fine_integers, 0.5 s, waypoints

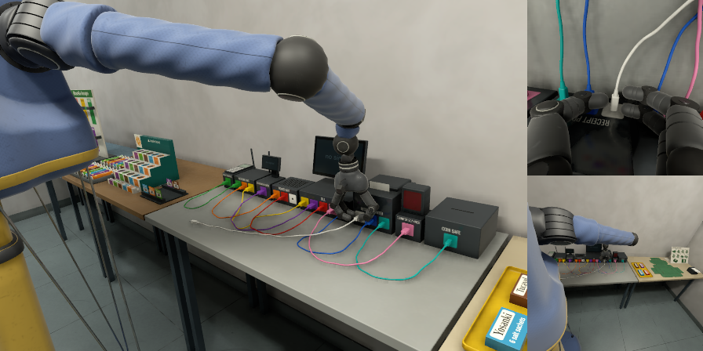R 675 -710 37, 8 -8 -99, 12 99 -7, 19, tips 0 -22 158, 15 20 160, -15 20 160. Base. Camera -368 -1119 570, 77 56 -31, 57 -82 -9
67468,-70985,3660,1824,30521,-1195,1925,0,-2157,15840,1517,2010,16037,-1517,2027,16007,0,0,0

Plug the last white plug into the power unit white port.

65193,-67696,5660,1946,30531,-1191,1805,0,-2074,15851,1517,1981,16058,-1517,1919,16004,1,-1,2
